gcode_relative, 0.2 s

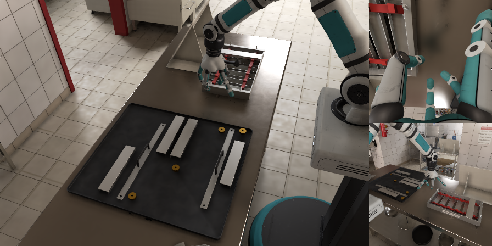R 582 -174 90, 1 0 -100, 77 64 1, 50, tips 0 -33 146, 111 -36 131, 19 27 147, -20 26 147, -113 -37 129. Base. Camera 278 907 933, 27 -67 -69, -94 -34 -4

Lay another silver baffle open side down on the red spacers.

G91 G1 X6.3 Y47.8 Z0.3 A0.3 B0.0 C-7.4 S49.4
